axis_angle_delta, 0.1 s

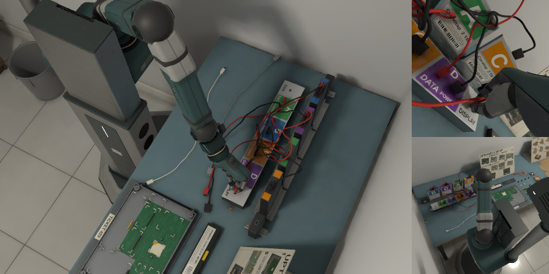R -152 -525 58, -28 -8 -96, -7 -99 10, 0, tips 12 38 125, 16 56 126, 7 45 63. Base. Camera -589 -782 1431, 35 28 -89, 49 -87 -7

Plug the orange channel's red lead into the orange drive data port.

position: 0.0 -0.1 0.0; rotation: -0.11 -0.70 -0.71 0.7; thumb: 0.3 1.4 -0.4; index: 0.2 -1.2 -0.5; middle: 0.0 0.0 0.0
base: 0.0 0.0 0.0
